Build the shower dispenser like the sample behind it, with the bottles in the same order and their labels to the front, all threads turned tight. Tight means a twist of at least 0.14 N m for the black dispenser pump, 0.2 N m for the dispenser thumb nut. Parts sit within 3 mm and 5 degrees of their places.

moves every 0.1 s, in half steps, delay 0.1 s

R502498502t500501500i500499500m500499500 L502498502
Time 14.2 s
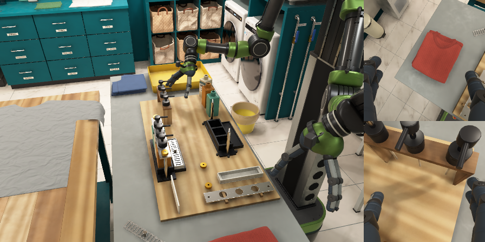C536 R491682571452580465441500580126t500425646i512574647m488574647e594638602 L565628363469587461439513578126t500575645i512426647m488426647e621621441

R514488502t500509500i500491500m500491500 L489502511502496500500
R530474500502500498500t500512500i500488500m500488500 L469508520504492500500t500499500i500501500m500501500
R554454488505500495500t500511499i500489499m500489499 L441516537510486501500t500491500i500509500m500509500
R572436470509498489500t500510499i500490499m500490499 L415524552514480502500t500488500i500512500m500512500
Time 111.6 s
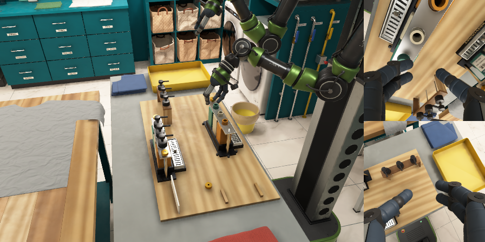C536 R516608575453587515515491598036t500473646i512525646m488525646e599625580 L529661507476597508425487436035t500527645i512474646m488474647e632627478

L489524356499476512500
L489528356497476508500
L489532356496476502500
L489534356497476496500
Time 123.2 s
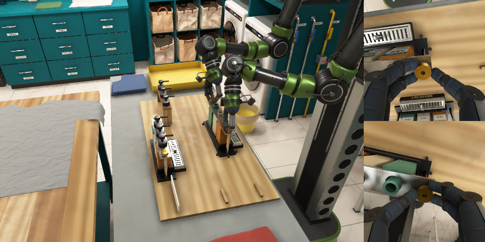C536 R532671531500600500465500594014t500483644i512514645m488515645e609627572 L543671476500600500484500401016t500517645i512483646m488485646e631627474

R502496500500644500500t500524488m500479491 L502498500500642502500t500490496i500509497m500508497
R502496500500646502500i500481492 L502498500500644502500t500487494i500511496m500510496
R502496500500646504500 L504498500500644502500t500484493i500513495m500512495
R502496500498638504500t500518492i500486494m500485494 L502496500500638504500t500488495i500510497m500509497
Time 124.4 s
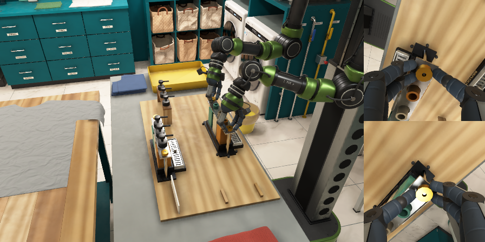C536 R532671531501600501541499591021t500479644i512517646m488517646e619628575 L543671476501600501419501441024t500521645i512479646m488481646e641628471

R500496500496354500500i500499500 L500496500498356502500m500498500
R502496500496362500500t500500502i500502501m500498501 L500496500498362502500t500498501i500503501m500503501
R502496498498398500500t500499501i500500501m500499500 L502498498498398500500t500497501i500504501
R504496498498448500500t500509497i500492497m500492497 L502496498498448500500t500497500i500505500m500504500
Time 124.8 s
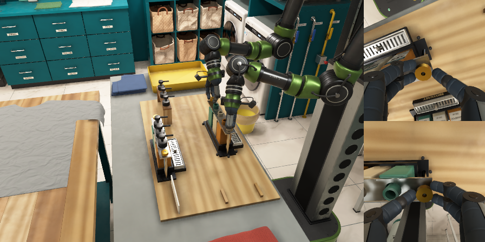C536 R532671531500600501463499593022t500479644i512518646m488517646e608626572 L543671476500600501485501401023t500520645i512480646m488480646e630626474

R504498498500518500500t500522490i500481493m500482493 L504498500498518500500t500496499i500504499m500503499
R502498498500578500500t500524489i500480492m500480492 L504498500500578500500t500490496i500509497m500508497
R502496500500618500500t500517493i500487495m500485494 L502498500500618500500t500487495i500511496m500509497
R502496500498636500500i500488496 L502498500500636500500
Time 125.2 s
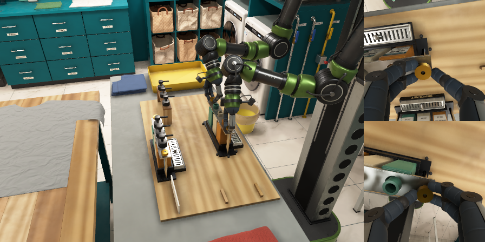C536 R532671531500600500457500590014t500482643i512513645m488514645e607626572 L543671476500600500492500400017t500517645i512483647m488484646e629626475

R502496500498642500500t500518493i500487495m500484494 L502498500500642500500t500487495i500510496m500509497
R502498500498644502500t500521491i500484494m500482493 L502498500500646502500t500486494i500511495m500510496
R502498500500644502500t500524489i500482492m500480491 L502496500500646504500t500485494i500512496m500511496
R500496500500638504500t500519491i500486494m500484493 L502496500500638504500t500489496i500509497m500508497
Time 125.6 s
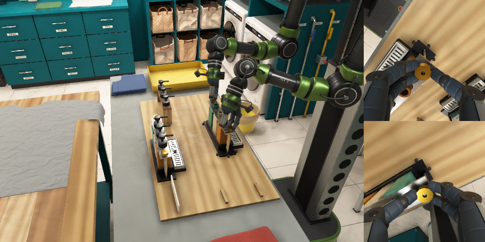C536 R531671531501600501531499595014t500482643i512513645m488514646e618628575 L543671476502600501426502433015t500517644i512484646m488485646e639628472

R500496500500602504500t500507498i500495498m500495498 L502496498499602506500t500496499i500503499m500503499
R500496500498552504500t500499500i500501500m500501500 L500496498499552506500t500501500i500499500m500499500
R502496500498482504500t500498500i500502500m500502500 L500496498500482504500t500502500i500498500m500498500
R502498500500422502500t500498500i500502500m500502500 L500498496500424502500t500503500i500497500m500497500
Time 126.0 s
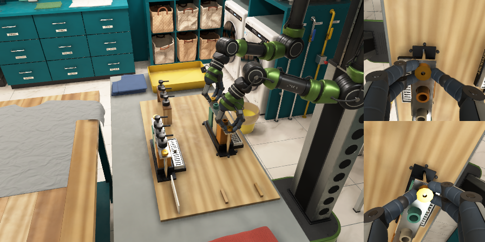C536 R531671531501600500580499560017t500481644i512514645m488515646e623629576 L543671476501600500401501487017t500518645i512483646m488484646e645628470

R502498498500384500500 L500498496500384500500t500503500i500497500m500497500
R500500498500364500500 L500498498500366502500i500497500m500497500
R500498498498358502500 L500498500498358502500m500497500
R500498498496356502500 L500496500498356502500t500501500i500498500
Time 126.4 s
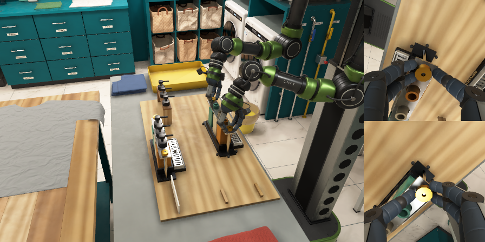C536 R532671531501600501531498595021t500479644i512516645m488517646e617628574 L543671476501600501425501433024t500521645i512479647m488480646e639628472

R502496498496356500500 L500496500498354502500t500502500m500498500
R502496498496362500500t500500502i500499501m500499501 L502496500498362502500t500497500i500504500m500503500
R502496498498398498500t500501502 L502496500498398500500i500505500
R502496498498448498500t500502501 L502498498498448500500i500505500m500504500
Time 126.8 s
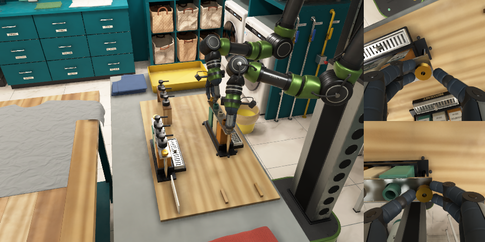C536 R532671531500600500464499593021t500479644i512517646m488517646e608626572 L543671476500600501486501401026t500522645i512479647m488479646e630626474

R504498498500518498500t500504500 L502498498500518500500t500501500i500501500m500499500
R504498500500578500500t500505498i500496499m500495498 L502498500500578500500t500491497i500508497m500506498
R504498500500618500500t500513494i500489496m500488495 L502498500500618500500t500483492i500514494m500512495
R502498500500636502500t500516493i500487495m500485494 L502498500500636500500t500482492i500515494m500513495
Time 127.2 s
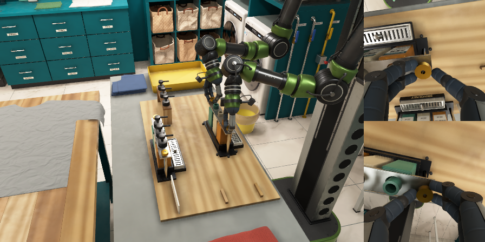C536 R531671531500600500457500590019t500480645i512516646m488516647e606626572 L543671476500600501492501400019t500519645i512482647m488482646e629626475

R502498500500642502500i500487495 L502498500498642502500t500487495i500512496m500508498
R502496500500644502500t500518492i500486494m500486494 L502496500498644502500t500485494i500515494m500510497
R502496500500644502500t500520492i500485494m500485494 L502496500500646504500t500482493i500518494m500512496
R500496500498638504500 L502496498500638504500t500479490i500520492m500515494
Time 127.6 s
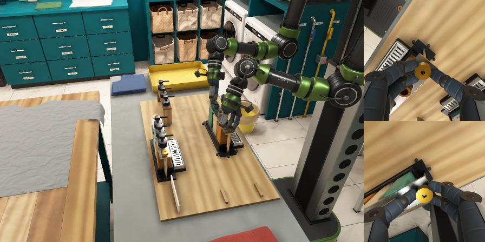C536 R532671531501600501531499595016t500481644i512514646m488514646e618628575 L543671476502600501426502433015t500516644i512483646m488485645e639628472

R498496500497600506500 L500496496499600506500t500477489i500522491m500516493
R498496500497558506500t500519492i500486494m500486494 Lt500475487i500523489m500518492
L500496496500524504500t500476488i500523490m500517493
R500496500 Lt500477488m500516493
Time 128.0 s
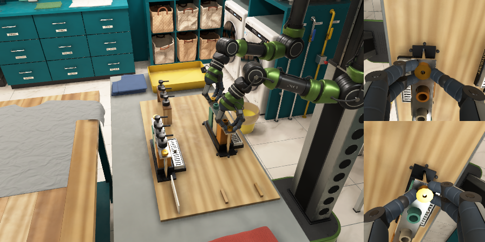C536 R531671531501600499580500560015t500482644i512514646m488514646e624629576 L543671477501600500401501487014t500516643i512483646m488486645e645628470

Rt500517493i500487495 Lt500478489i500522491
hold
R502496500502492500500t500513495i500490496m500489496 L500496496500494500500t500483493i500517494m500511496
R502496500502456500500t500505499i500497499m500496499 L503496494500456500500t500494498i500506498m500504499
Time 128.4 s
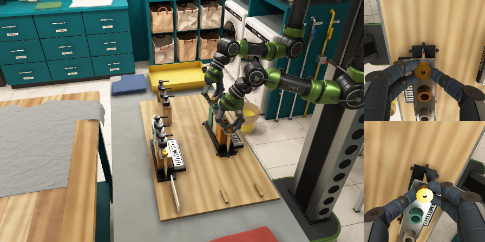C536 R531671531500600499582501557015t500482644i512514646m488514646e624629576 L543671477500600500400500491014t500516643i512483646m488486645e645628470

R502496500502414500500t500499500i500501500m500501500 L503498494500414500500t500501500i500499500m500499500
R502498498500380500500t500498500i500502500m500502500 L503498494500380500500t500502500i500498500m500498500
R502498498498364500500t500498500i500503500m500504500 L503498494500364502500t500502500i500497500m500498500
R502498498496358500500t500498500i500503500 L502498496498356502500
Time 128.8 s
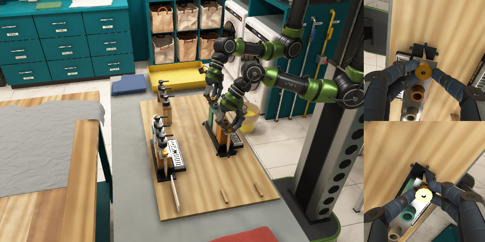C536 R532671531501600501557499582019t500479645i512515646m488515646e621628576 L543671476501600501410501457019t500519644i512482646m488484646e643628471

R502496498496356500500t500499499 L500496498498356502500t500500499
R502496498496356500500t500499499 L500496500496356502500m500500499
R500496498496362500500t500503501i500498501m500498501 L500496500496364500500t500503501i500504500m500502501
R502496498498400500500t500502501m500498500 L500496498496400500500t500497500i500504499m500503500
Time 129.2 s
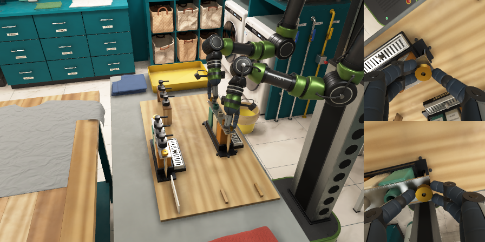C536 R532671531500600501472499596024t500477644i512518646m488518646e607626572 L543671476500600501476501403022t500520644i512480646m488482645e630626474

R502496498498448500500t500503501m500498500 L502496498498448500500t500485495i500513495m500511496
R504498498500520500500t500502499i500498499m500497499 L502498498500518500500t500474488i500520492m500519492
R504498500500578500500t500511496i500491497m500490497 L502498500500578500500t500475487i500522490m500520491
R504498500500618500500t500520491i500484493m500483493 L502498502500618500500t500478489i500522491m500518492
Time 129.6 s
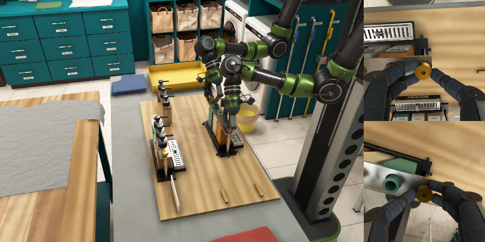C536 R531671530500600500451500587019t500480645i512516646m488516647e607626572 L543671475500600500499500400014t500516643i512483646m488486645e629626475

R502498500500636500500t500522490i500484493m500481492 L502496502500636502500t500484493i500517493m500513495
R502498500500642500500i500484493 L502496500500642502500t500483493m500514495
R502496500498644502500t500520491i500485494m500483493 L502496500500644502500t500480491i500519493m500516494
R502496500498646504500 L502496500500644502500t500477488i500522491m500518492
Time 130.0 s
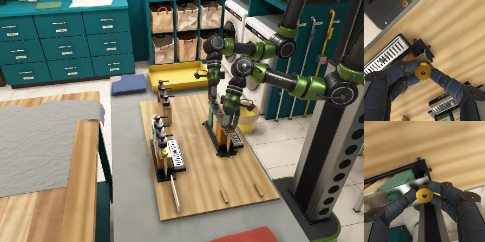C536 R531671531501600501512499599014t500482644i512513645m488514646e615628574 L543671476501600501440501420014t500516643i512483646m488487645e637628472

R500496500498638504500t500515494i500489496m500488495 L502496500500638504500t500481491i500517493m500515494
R500496500498602504500t500505499i500497499m500496499 L502496498499602506500t500493498i500506498m500505498
R500496500500552504500t500499500i500501500m500501500 L500496498499552506500t500501500i500499500m500499500
R500496500500482504500t500498500i500502500m500502500 L502496496500482504500t500502500i500498500m500498500
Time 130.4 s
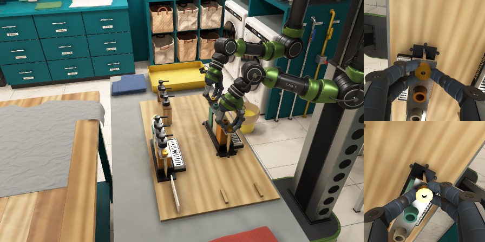C536 R531671531501600500575499566015t500481644i512513646m488514646e623628576 L543671476502600500402502481014t500516643i512483646m488487645e645628470

R502498500500424502500t500497500i500503500m500503500 L502498496500422502500t500502500i500498500m500498500
R500498500500384500500 L502498496500382500500
R500498498498366500500 L500500498500364500500
R500498498498358502500t500500499 L500498498498358502500t500499499m500500499
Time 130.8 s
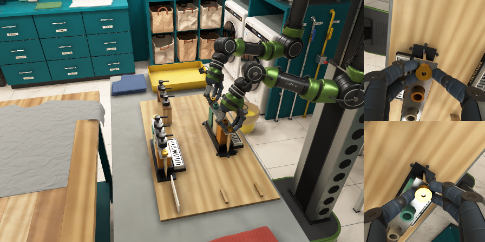C536 R532671531501600501557499582023t500477645i512516646m488517646e621628576 L543671476501600500410501457021t500520644i512481646m488483646e643628471

R500496498496356502500t500501500i500503500m500502500 L498498500498356502500
R502496498496354500500i500504500m500504500 L500496500498356502500
R502496498496362500500t500501501i500499500m500497500 L502496498498362502500t500505502i500503500m500501501
R502496498498398500500t500503501i500497501m500496500 L502496498498398500500t500499501i500504499m500501500
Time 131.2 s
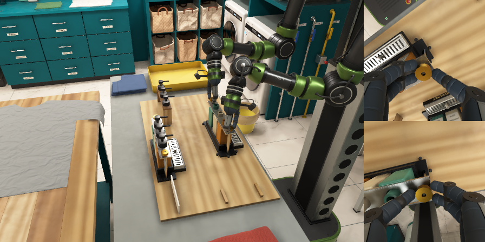C536 R532671531500600501472499596025t500478645i512519646m488520646e608626572 L543671476500600501476501403021t500520643i512481646m488483645e630626474

R502496498498448498500t500503501 L502496498498448500500t500486496i500512496m500511497
R504498498500518498500t500504500 L502498500498520500500t500474488i500520492m500519492
R504498500500578500500t500504499i500497499m500497499 L502498500500578500500t500476487i500521490m500519491
R502498500500618500500t500510496i500492497m500491497 L502498500500618500500t500478489i500522491m500518493
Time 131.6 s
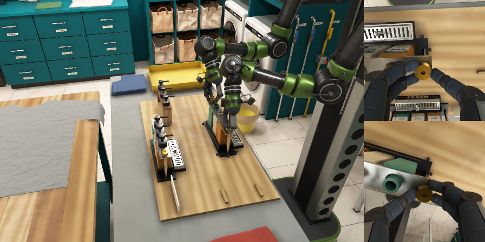C536 R531671530500600500451500587019t500481646i512516647m488517647e606626572 L543671475500600500499500400014t500516643i512484646m488486645e629626475

R502498500500636500500t500510496m500491497 L502496502500636500500t500484494i500517494m500513496
R502498500500642500500t500512496i500490497m500490497 L502496502498642502500t500483493m500514495
R502498500500644502500t500513495i500490496 L502498500498644502500t500480491i500519492m500516493
R500498500500644504500m500490497 L502498500500646504500t500477489i500521491m500518492
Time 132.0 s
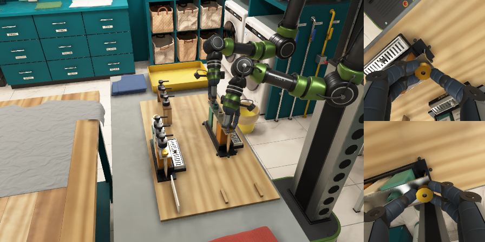C536 R531671531501600501512499599015t500482645i512514646m488514646e615628574 L543671476501600501440501420014t500516643i512484646m488487645e637628472

R500496500500638504500t500510496i500493497m500493497 L502498500500638504500t500482491i500516493m500514494
R500496500498602504500t500504499i500498499m500498499 L500496498500602504500t500494497i500506498m500505498
R500496500498552504500t500499500i500501500m500501500 L500496498500552504500t500501500i500499500m500499500
R500496500500482504500t500498500i500502500m500502500 L500498498500482504500t500502500i500498500m500498500
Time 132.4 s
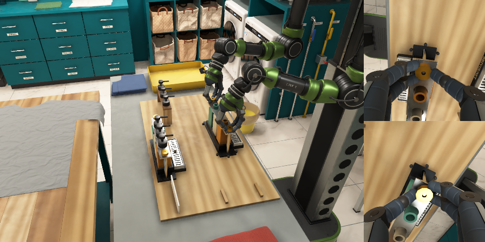C536 R531671531501600500578499562016t500481645i512515646m488514646e623629576 L543671476501600500401501485015t500517643i512484646m488486645e645628470

R502498500500424502500t500497500i500503500m500503500 L500498496500422502500t500503500i500497500m500497500
R502498500500384502500t500497500i500504500m500504500 L500498496500384502500
R500498498498364500500t500497500 L500498498500366502500t500501500
R500498498498358502500 L500498498500358502500
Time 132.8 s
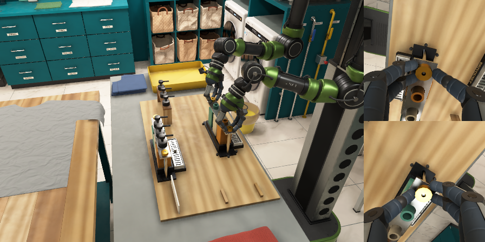C536 R532671531501600501549499587024t500477645i512518646m488518646e619628575 L543671476501600500414501449022t500521643i512481646m488483645e641628471

R500496498498356502500i500503500m500503500 L500498500498356502500
R502498498496356500500t500501500 L500498500498354502500t500498500
R502496498496362500500t500503500i500496500m500496500 L502496498498362500500t500500502i500503500m500502501
R502496498498398498500t500504500i500496500m500496500 L502496498498398500500t500500502
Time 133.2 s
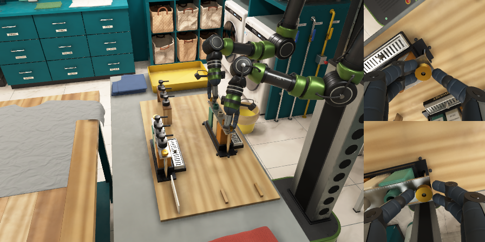C536 R532671531500600501473499596027t500477645i512521646m488521646e608626572 L543671476500600501476501403021t500520643i512481646m488482645e630626474

R502496498498448498500t500504500i500496500m500496500 L502496498498448500500t500499500i500503499m500501500
R504498498500518500500t500504500i500498500m500498500 L502498500498518500500t500487494i500511496m500510496
R504498500500578500500t500504499i500497499m500497499 L502498500500578500500t500476488i500519492m500518492
R504500500500618500500t500515494i500489496m500488496 L502498500500618500500t500476487i500522490m500519491
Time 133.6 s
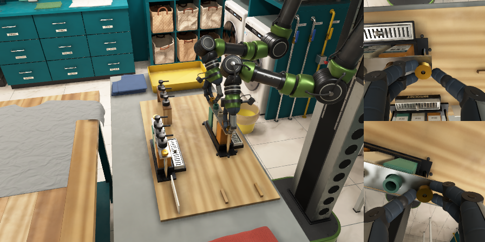C536 R531671530500600500451500587019t500480645i512517646m488517646e607626572 L543671475500600500499500400016t500517643i512483646m488486645e629626475

R502498500500636500500t500523488i500482492m500482492 L502498500500636500500t500481492i500519493m500515494
R500498500500642500500t500523488i500481492m500482492 L502496500500642502500t500483493i500517494m500513495
R500496502500644502500t500522490m500484493 L502496500500644502500t500480492i500519493m500515494
R502496502500646504500 L502496500500646504500t500477489i500521490m500518492
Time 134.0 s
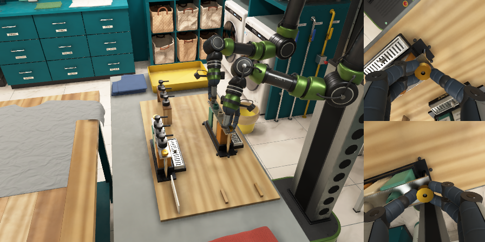C536 R532672530501600501512499599014t500483644i512515645m488514645e615628574 L543671476501600501441502420014t500516643i512484646m488487645e637628472

R500496502500638504500t500517493i500487495m500488495 L502496500500638504500t500482492i500517493m500514494
R500496502497602506500t500506498i500496499m500496499 L500496498499602506500t500494497i500506498m500505498
R500496502498552504500t500499500i500501500m500501500 L500496498499552506500t500501500i500499500m500499500
R502496500500482504500t500498500i500502500m500502500 L500496496500482504500t500502500i500498500m500498500
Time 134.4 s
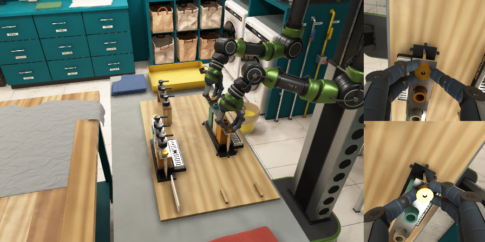C536 R531671531501600500578499562016t500482644i512515646m488514646e623629576 L543671476501600500401501485015t500517643i512484646m488486645e645628470

R502498500500422502500t500498500i500503500m500503500 L502498496500424502500t500502500i500498500m500498500
R502498500500384500500 L502498496500384500500
R500498498498366500500t500500499 L500500498500364500500
R500498498498358500500 L500498498498358502500
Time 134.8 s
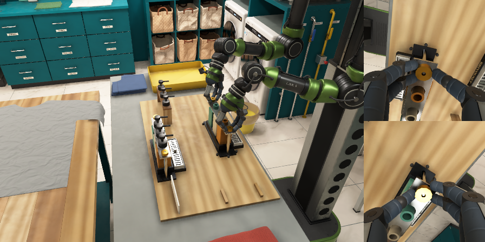C536 R532671531501600501557499582022t500478645i512518646m488517646e621628576 L543671476501600501410501457020t500520643i512482646m488483645e643628471

R500496498496356502500 L500498500498356502500
R502496498496354502500 L500496500496356502500t500499500m500502499
R502496498496362500500t500500502i500497501m500498501 L500496500498362500500t500501502i500503500m500498501
R502496498498398498500t500501502 L502496498498398500500t500500502
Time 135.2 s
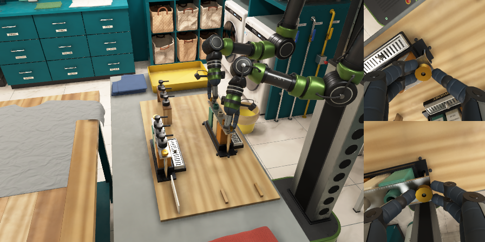C536 R532671531500600501482499598022t500479644i512518646m488518646e611627573 L543671476500600501466501406021t500520643i512481646m488483645e633627473

R502498498498448498500t500501500i500499499m500499499 L502496498498448500500t500499500m500501500
R504498498500518500500t500513495i500490496m500490496 L502498500498518500500t500486495i500511496m500512496
R504498500500578500500t500523489i500482492m500482492 L502498500500578500500t500476488i500520491m500521492
R504498500500618500500t500527487i500479491m500478491 L502498500500618500500t500475487i500523490m500520492
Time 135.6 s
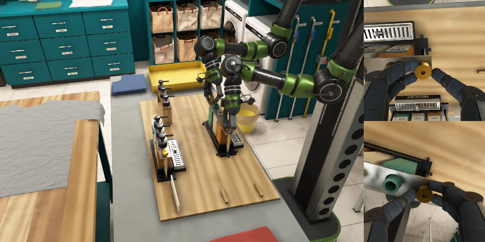C536 R531671530500600500451500587017t500481644i512515645m488515645e607626572 L543671475500600500499500400016t500517644i512483646m488485645e629626475

R502496500500636500500t500526487i500479491m500479491 L502498500500636500500t500480491i500520492m500515494
R502496500500644500500m500479490 L502496500500642502500t500482492i500518493m500513495
R502496500500646502500 L502496500500644502500t500480491i500520492m500516494
R502496500498646504500t500525488i500481492m500480491 L502498500500646504500t500477489i500522491m500518493
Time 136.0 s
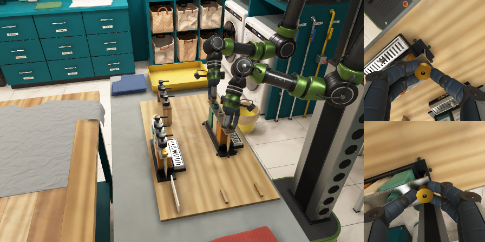C536 R531672531501600501511499599014t500482643i512513645m488514645e615628574 L543671476501600501440502420014t500516643i512484646m488486645e637628472

R500496500498638504500 L502498500500638504500t500476488i500523490m500519492
R500496500497600506500t500524489i500482492 L500496498499600506500
R500496500497558506500 Li500522490
Rt500523489i500483492m500481492 L500496498500524504500
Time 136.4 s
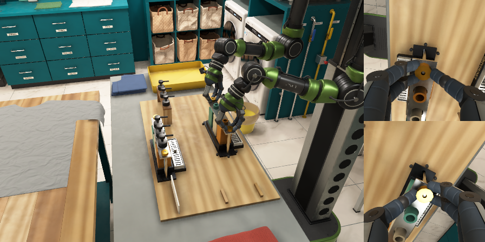C536 R531672531501600500575499566014t500482644i512513645m488514645e623628576 L543671476502600500402502481013t500516643i512485646m488487645e645628470

hold
Lt500477489m500518492
Rt500522490m500481492
R500496498500494500500t500517493i500487495m500486494 L500496496500494502500t500483493i500516494m500513495
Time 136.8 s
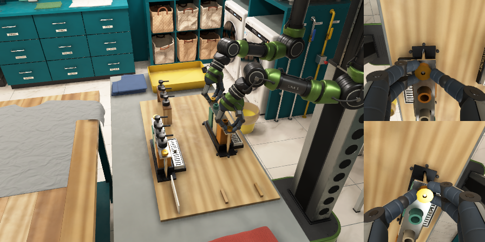C536 R531672531500600500582500557014t500482643i512513645m488514646e624629577 L543671476500600500400500491014t500516643i512485646m488486645e646628470

R502496498500456500500t500506498i500496498m500495498 L502498496500456500500t500494498i500506498m500505499
R504496498500414500500t500499500i500501500m500501500 L504498497500414500500t500501500i500499500m500499500
R504496498500380500500t500498500i500502500m500502500 L502498496500380500500t500502500i500498500m500498500
R504496498498364500500t500498500i500502500m500503500 L502498496500364502500t500502500i500497500m500497500
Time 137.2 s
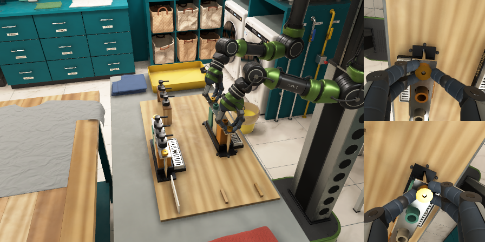C536 R531671531500600500570500572017t500480644i512514646m488514646e623628576 L543671476501600500404501473016t500518644i512484646m488486646e644628470

R502498498498358500500 L502498496498358502500
R502498498496356502500i500501500 L500498498498356502500t500500499
R500498498496356500500 L500496500498356502500t500499499m500501499
R500496498496364500500t500501502i500501501m500499501 L500496500498364502500t500500502i500503501m500499501
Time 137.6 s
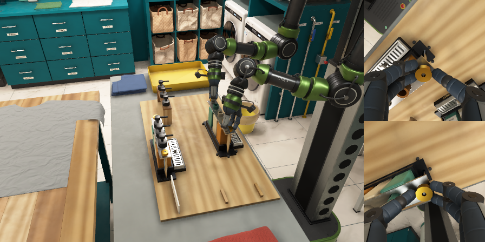C536 R532671531500600501501499600022t500478644i512517646m488517646e614628574 L544671475501600501449501414022t500520643i512482646m488481646e636627473

R500496498498400500500t500502502 L500496498498400500500
R502496498498448500500t500503501 L502498498498448500500t500499502m500498501
R504498498500518500500t500501500i500499500 L502498498498518500500t500497500i500500499
R504498500500578500500t500511496i500491497m500491497 L504498500500578500500t500491496i500510496m500509497
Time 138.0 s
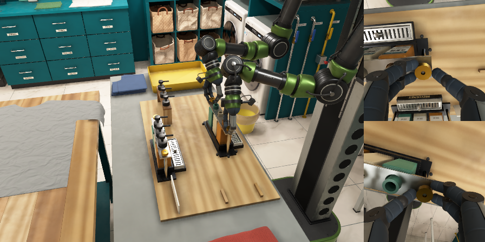C536 R531671530500600499445500583021t500479646i512518647m488517647e604626571 L543671475500600500507500400022t500520645i512482648m488480647e627625475

R504498500500618500500t500518492i500485494m500485494 L502498500500618500500t500481492i500518493m500517494
R502498500500636500500t500512495i500491497m500489496 L502498500500636500500t500486494i500516494m500513496
R500498500500642500500t500513495i500491497m500489496 L502496500498642502500t500486494m500509497
R500498500500644502500t500514495i500490497 L502496500498644502500t500484493i500516494m500510496
